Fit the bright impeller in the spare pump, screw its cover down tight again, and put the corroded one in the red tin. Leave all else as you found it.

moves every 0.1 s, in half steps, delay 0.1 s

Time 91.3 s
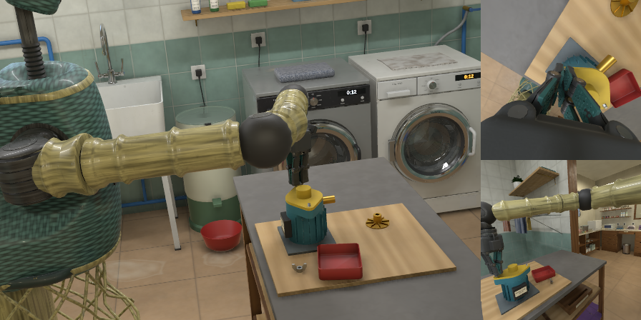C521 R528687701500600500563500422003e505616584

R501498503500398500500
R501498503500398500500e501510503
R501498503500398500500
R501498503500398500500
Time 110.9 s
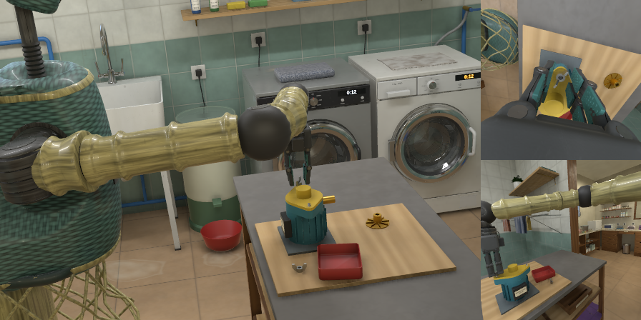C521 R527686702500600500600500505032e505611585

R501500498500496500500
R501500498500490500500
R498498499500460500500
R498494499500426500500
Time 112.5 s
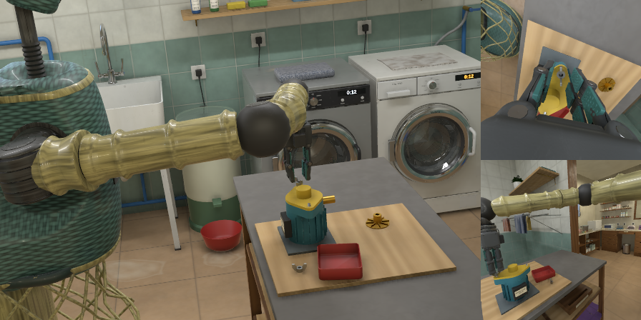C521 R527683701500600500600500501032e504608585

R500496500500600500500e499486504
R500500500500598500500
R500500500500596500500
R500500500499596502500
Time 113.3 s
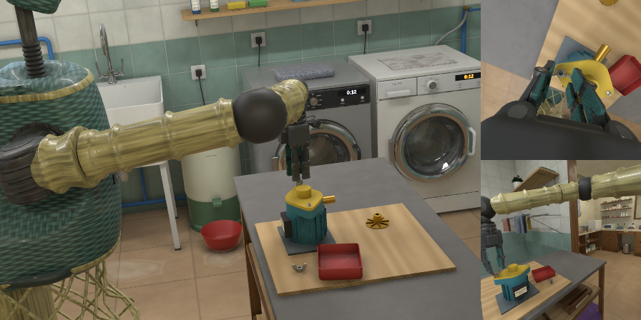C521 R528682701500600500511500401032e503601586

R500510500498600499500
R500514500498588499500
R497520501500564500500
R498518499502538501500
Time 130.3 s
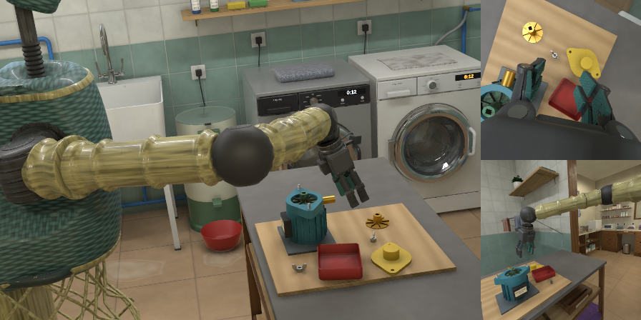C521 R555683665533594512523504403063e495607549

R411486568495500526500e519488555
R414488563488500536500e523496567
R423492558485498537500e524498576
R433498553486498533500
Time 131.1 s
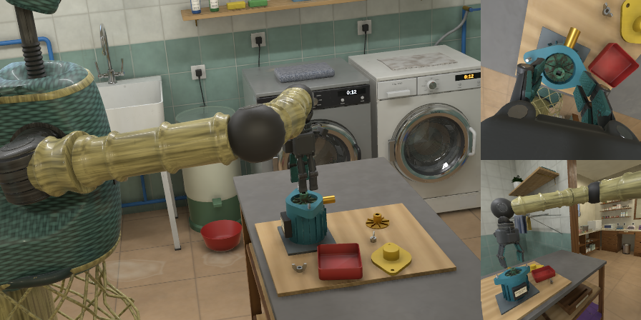C521 R530683684500600500523500403063e501606569

hold
hold
hold
R501520503500500500484
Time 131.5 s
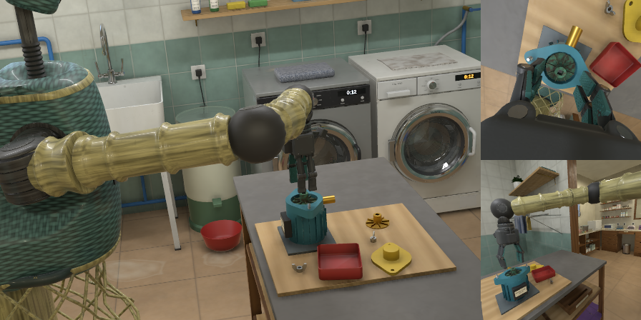C521 R529683684500600500523500403063e501606570

R501538503
R499542502
R499534502
R499520502
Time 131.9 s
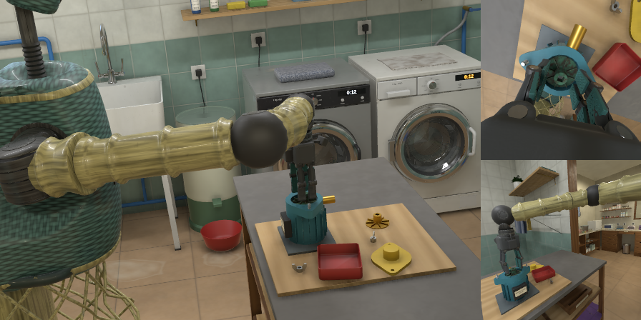C521 R530691685500600500523500403047e502610571

hold
R500500500
hold
R500500500500500500460
R500500500500500500460
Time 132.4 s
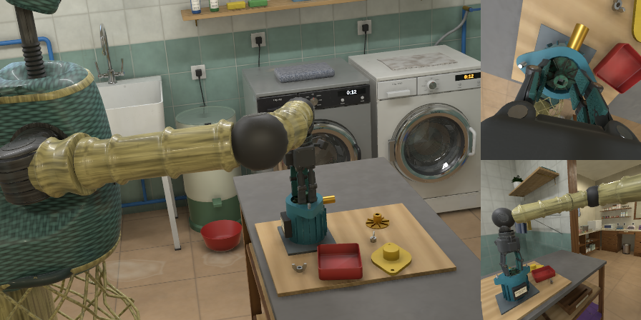C521 R530692685500600500523500403047e502610571

R500500500500500500460
R500500500500500500479
R500498500
R500494500500492500500
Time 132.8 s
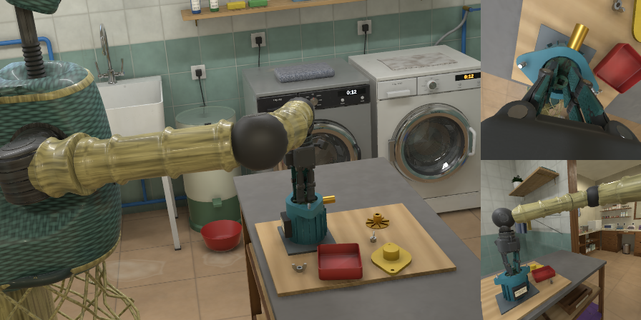C521 R530692685500600500523500403021e502610571

R500488500500486500500
R500486500500506500500
R500486500500526500500
R497488501499506497500e500498500
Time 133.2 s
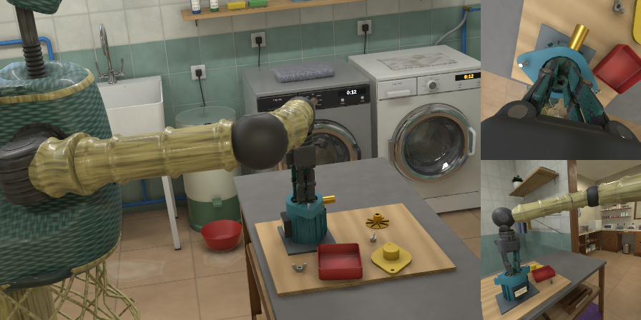C521 R530691685499600500519501402021e502610571

R499488502499478497500
R500490500500494500500
R500490500502520501500
R498490499500504500500
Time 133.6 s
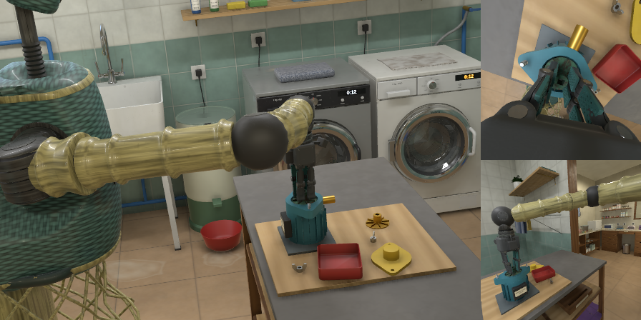C521 R530690685500600500519500402021e502610570

R500490500500480500500
R499490502500496500500
R500490500500520500500
R498490499500504500500
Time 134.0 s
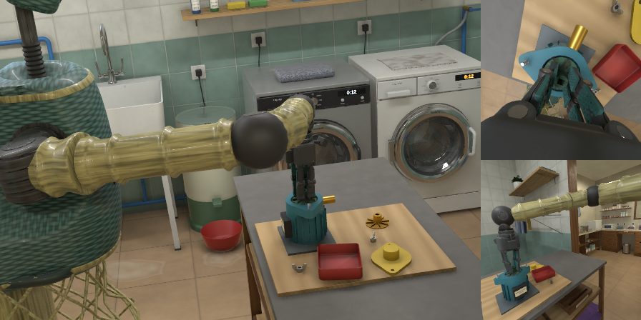C521 R530690685500600500519500402021e502609571

R498490499500480500500
R500490500500496500500
R500490500500520500500
R497490501501504498500
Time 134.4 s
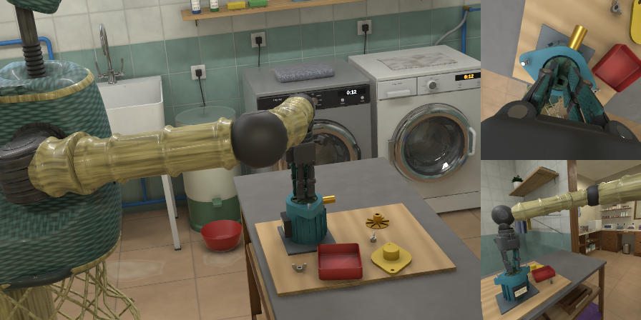C521 R530689685499600500519500402021e502609571

R497490501499480497500e500502500
R500490500500496500500
R500492500500520500500
R500492500500504500500
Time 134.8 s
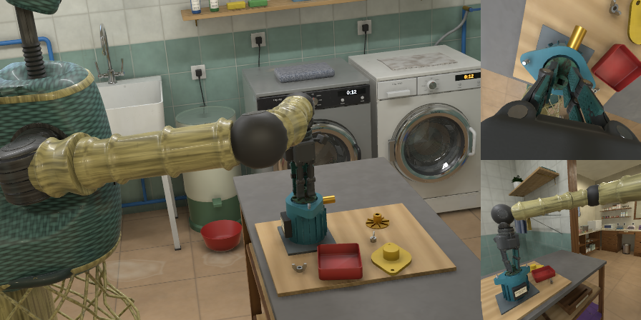C521 R530688685500600500519500402021e502609570

R500494500500480500500
R498494499500496500500
R498494499500522500500
R500494500500506500500
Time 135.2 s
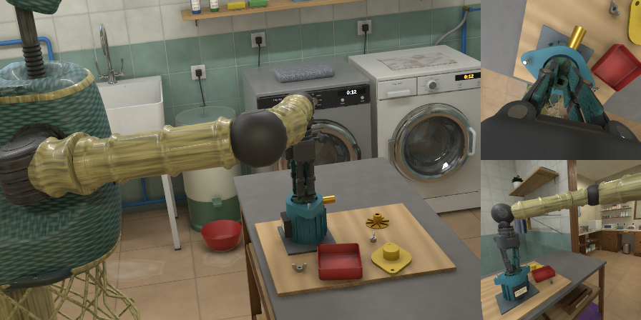C521 R530687685500600500519500402021e502608570

R499494502500478500500
R497492501500484500500
R498486499500506500500
R500488500500512500500
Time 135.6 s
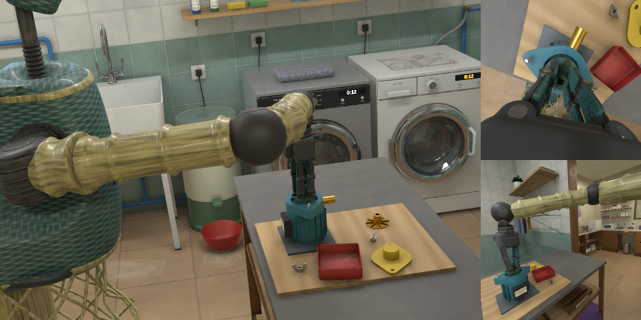C521 R530686685500600500525500403021e502607570

hold
R499498502
hold
hold
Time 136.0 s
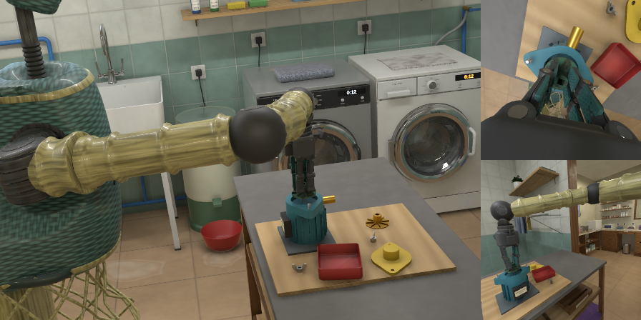C521 R530685685500600500522500403021e502607570

hold
R507478479503500492500
R519460458508500484500e482484441
R527458435514500471500
R534472419515500463500
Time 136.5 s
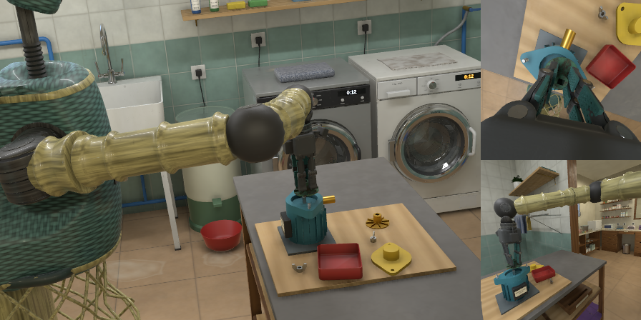C521 R532680679508600504523502403021e498604559

R542484404512500464500
R544498397505500472500
R545520395499502485500
R540546402494502498500e471528437
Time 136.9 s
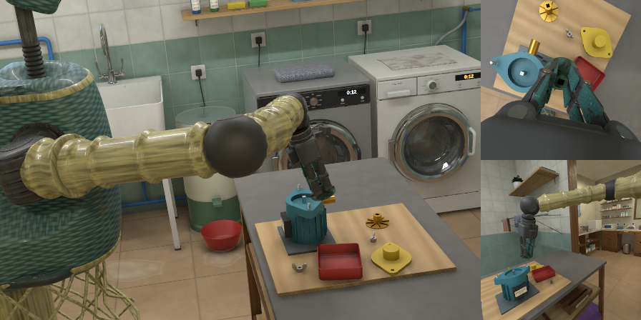C521 R541678658531594511524504403021e489603537

R531572424490500516500e490540469
R519588445489500532500e508546501
R510588470489500538500
R503580484489500537500
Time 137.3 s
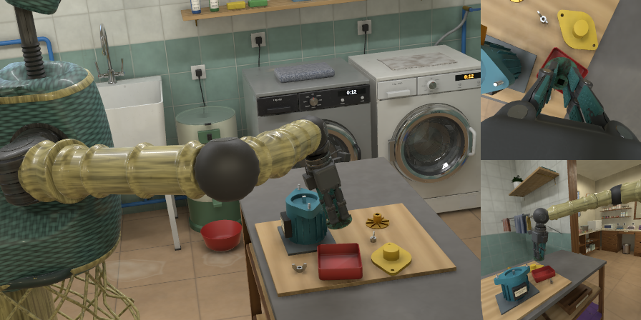C521 R547694643517598505523501403021e489612535

R500566494491500525500
R499546497495500513500
R498524499
hold
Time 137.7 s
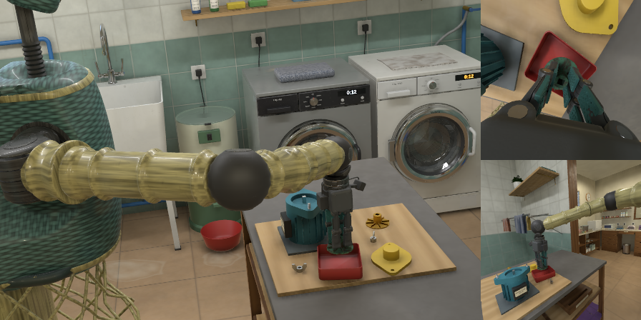C521 R548707641500600500523500403021e492618540

hold
hold
hold
hold
R497516501
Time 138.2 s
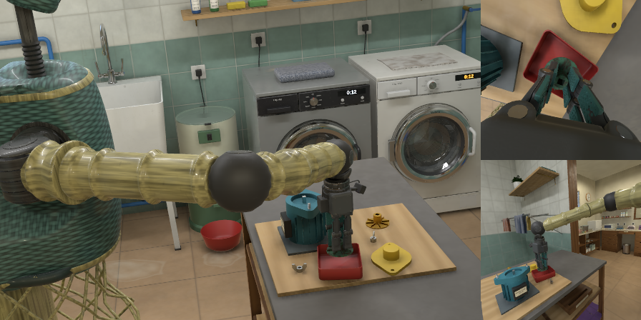C521 R548708641500600500523500403021e492618540

R496532501
R496540501
R496538501
R497534501
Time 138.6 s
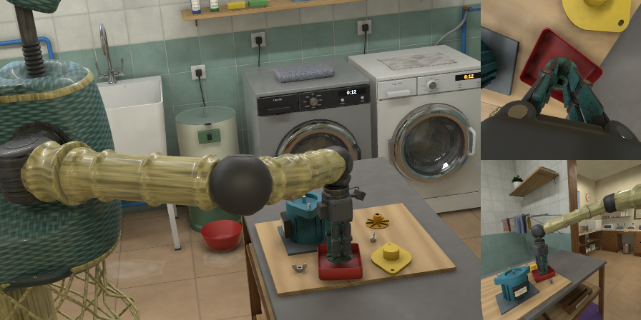C521 R547714641500600500523500403021e493621541

R500528500e504522501
R500516500
hold
hold
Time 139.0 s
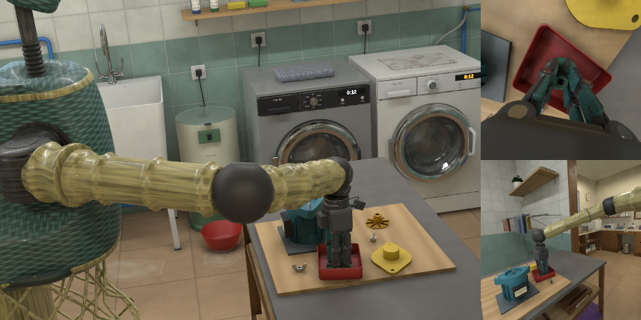C521 R547719641500600500523500403021e493624541

R498504499499500502531
R498502499
hold
R500492500
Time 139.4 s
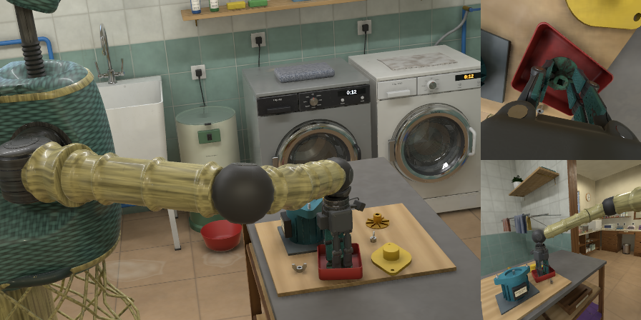C521 R547720641500600500523500403052e493624541

R500476500
R499456502501500498500
R502432505501500492500
R506412508503500484500
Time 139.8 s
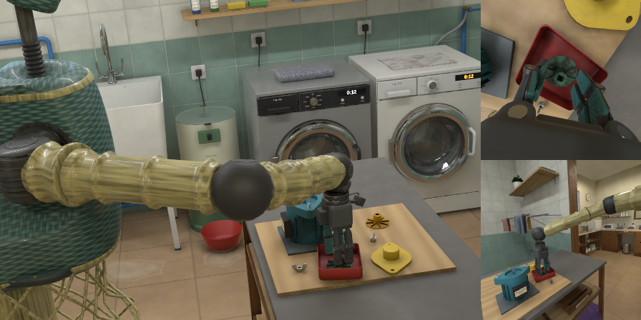C521 R547713641501600500523500403052e492619540

R514396522508500471500e483450475
R525392538512500460500
R540412561513500462500
R555440587512500472500
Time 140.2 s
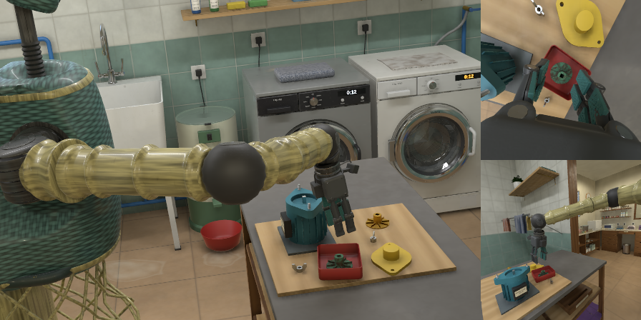C521 R551691647524597507523501403052e490609538

R564476603508500484500
R564508607506500494500e543518595
R563532604504500501500e543540602
R561546599502500507500
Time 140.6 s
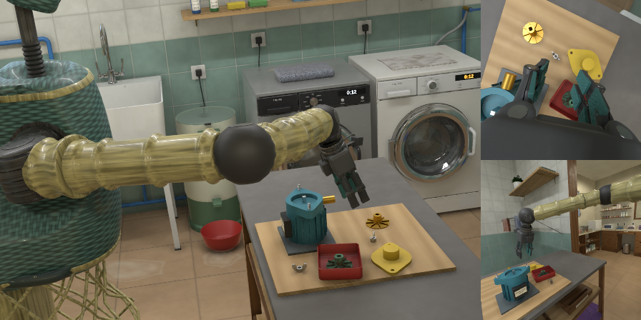C521 R564688669533594512523505403052e499612557

R558552594495500520500
R551556590489498532500
R544554581485498537500
R539552571484500533500
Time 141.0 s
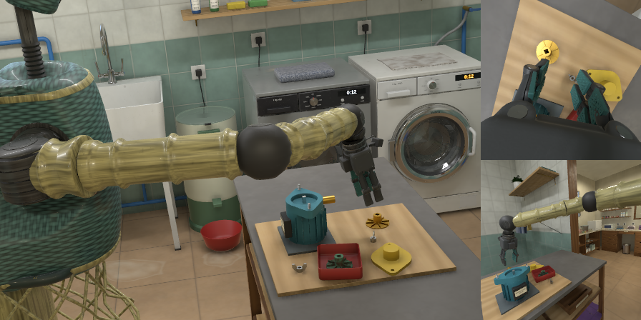C521 R576698688516598507523504403052e506621588

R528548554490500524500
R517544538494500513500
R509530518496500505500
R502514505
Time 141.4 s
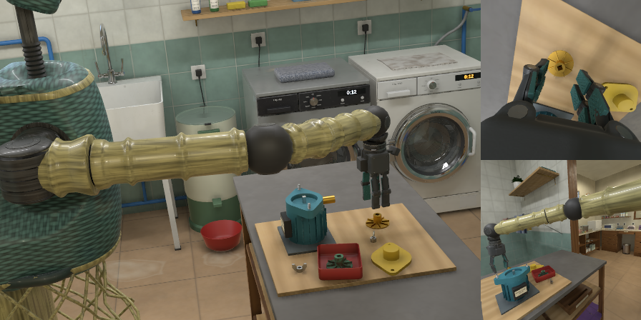C521 R582708698500600500522500403052e505629609

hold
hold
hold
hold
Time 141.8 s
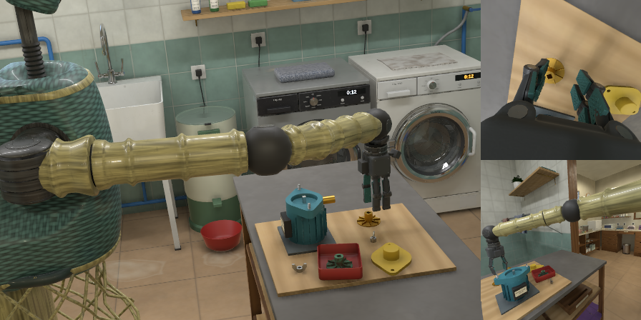C521 R582709699500600500522500403052e506630610

R495500502500500500496
R473502518
R450508535
R446524540
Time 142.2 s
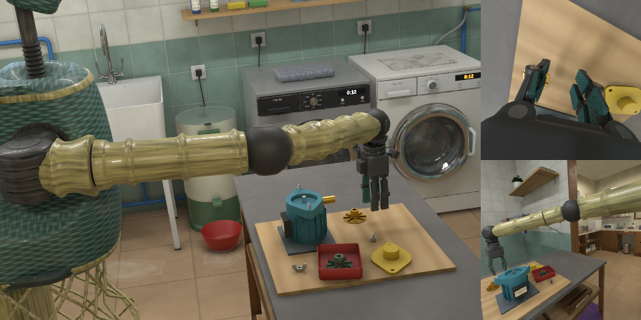C521 R579709701500600500522500403048e506629609

R457538532
R477546517502500501500
R492542506
R498528499
